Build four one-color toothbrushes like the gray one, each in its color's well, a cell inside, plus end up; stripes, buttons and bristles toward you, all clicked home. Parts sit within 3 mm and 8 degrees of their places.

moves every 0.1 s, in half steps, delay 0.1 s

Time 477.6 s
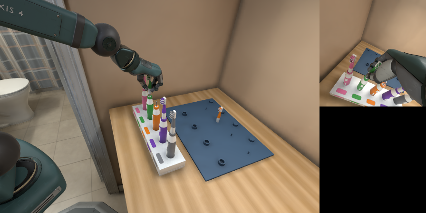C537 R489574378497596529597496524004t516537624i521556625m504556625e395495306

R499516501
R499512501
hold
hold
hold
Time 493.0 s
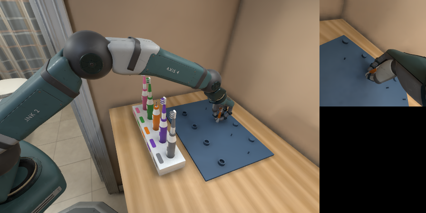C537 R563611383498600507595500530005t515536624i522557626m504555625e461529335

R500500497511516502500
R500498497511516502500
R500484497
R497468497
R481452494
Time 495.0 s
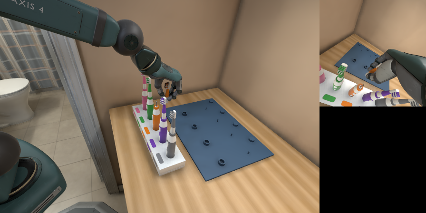C537 R500571364497599515597499525005t515536624i521557626m504555625e397495308

R476488497499498501500
hold
hold
R500500500
Rt501507498i499495498
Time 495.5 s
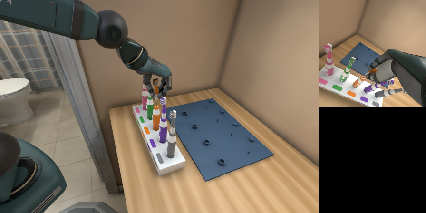C537 R496569363496599515597500526005t515536624i521557625m504555625e394495306

R500502500497496500500t502511496i499492497m501497499
R500506503494492498500t502513496i499491497m501496499
R500510503496492499500
R500512500i499490496
R500512500500500500500m500496498
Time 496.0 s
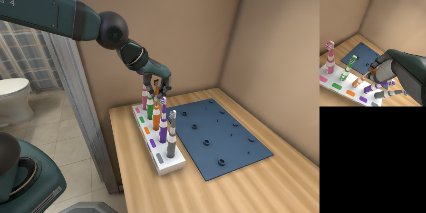C537 R496570363497599512595500530003t515537624i521557625m504555626e395495307

R500512500
R500510500
R500506500
hold
hold
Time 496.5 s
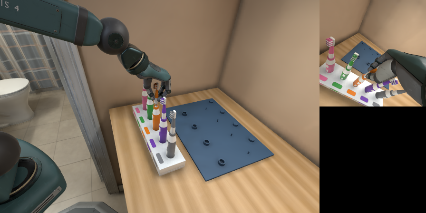C537 R496573363497599512595500530003t515537624i521556625m504554625e396495307

hold
hold
R500500500506508500500
R500500500511514502500
R500500497513518503500
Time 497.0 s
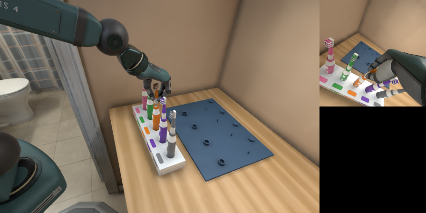C537 R496573363497599516597499525003t515537624i521556625m504554625e395495307

R500500497513518503500
hold
R501500499503504500500
hold
R500500500
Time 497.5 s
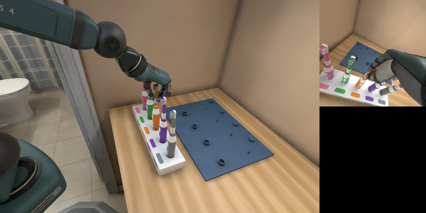C537 R496573363497597522599499516003t515537624i521556625m504554625e394495306

hold
R500504500
R500508500
R500512500
R500516500
R500518500
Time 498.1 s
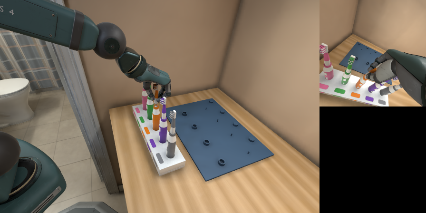C537 R496574363497597522599499516003t515537624i521556625m504554625e394495306

R499520501
R499518501
Rt501513495i500492497
hold
hold
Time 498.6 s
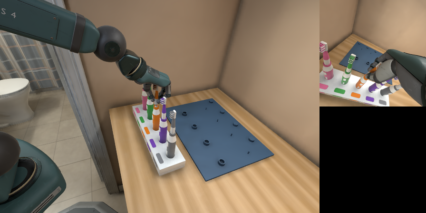C537 R496575363498597523599499516003t516537624i521555625m504554625e395495307

R499500501t500516494i499490496m500496498
R499492501497498500500
R500492503491488498500
R502496504484478497500t502516494
R499498504480472496500m501495497
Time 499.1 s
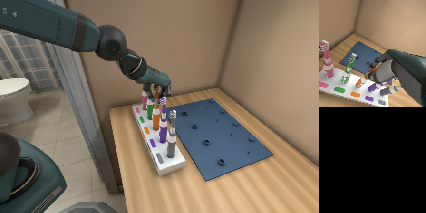C537 R496575363497598518597499522003t515537624i522555625m504554625e396495307

R499500504481472494500
R500504503489482498500
R500508503496494499500
R499510501
R499510499
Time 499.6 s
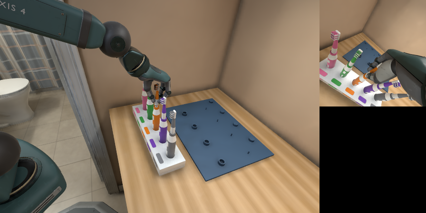C537 R496576363498600506593499538002t515538624i522555625m504555625e397495308

R500514500
R500516500
hold
hold
R500514500
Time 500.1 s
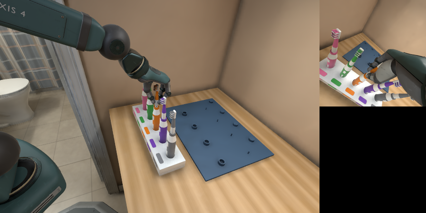C537 R496577363499600507593498538002t515538624i522555625m504555624e397495308

hold
R499512501t503515495m500495498
R499504501t503514496i498491497m500495499
R500500500t502510497i498493498m500496499
R500500500t501504499i500498499m500499499
Rt500499499i501501499m500501499
Rt500497499i501503499m501503499
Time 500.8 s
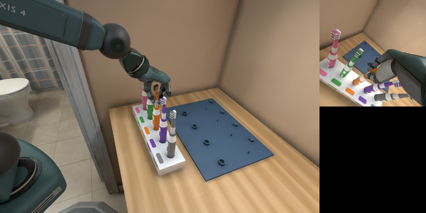C537 R496576363498600506593499538005t515536624i522557625m503555625e397495308

Rt500497500i500503500m500504500
Rm500503500
R500498500t500494500i500506500m500508500
R499490499504502496500t500489500i500511500m500512500
R497480497508502488500m500511501
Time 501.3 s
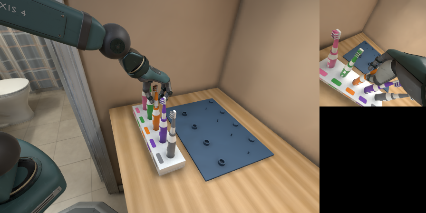C537 R496575363499600507593498537020t515529624i522564625m504564624e396495307

R496476496508502485500i499507501
R497480497508502485500
R500488500
hold
R500500500500500500500
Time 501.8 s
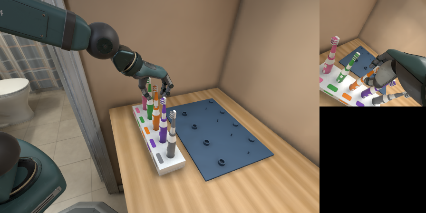C537 R496571363509599513593487536033t515523624i521571626m504571625e391496304

hold
Rt500504501i500495500m500495500
R501506501492492500500
R501510501483484504500t500504500i500494500m500495500
R500514503480480504500t500505500i500496500m500496500
R500512503480480504500t501504499i500497499m500499500
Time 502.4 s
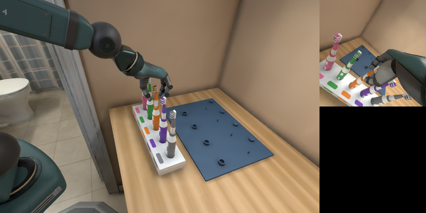C537 R496573363507600505590492543024t515527624i521565626m504566625e394495306

R499512501482480502500t500503500i500499500m500498500
R499512501483480501500t500503499i500497499
R500508500489488501500t500499500i500501500m501500500
R500502500496496502500t500503499i500498499m500498499
R500500500t500499501i500501501m501500500
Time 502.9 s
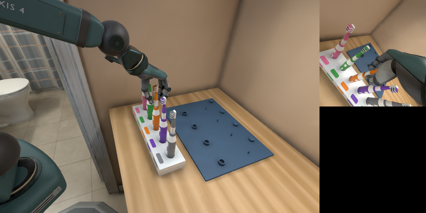C537 R495575363505600492582500557018t515530624i521563625m504564625e397495308

Rm500500501
Rt500503501i500497501m500496501
Rt500505500i500494500
Rt500506500i500493500m500494500
Rt500506500i500493500m500494500
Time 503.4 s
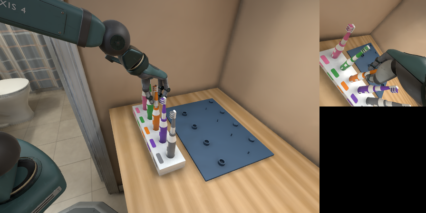C537 R495575363505600492582500557009t515535625i521558626m504559626e397495308

Rt500505500i500497500m500494500
Rt500500499i500499499m500493499
Rt500506498i499494498m500498498
Rt501511496i499491497m500498498
hold
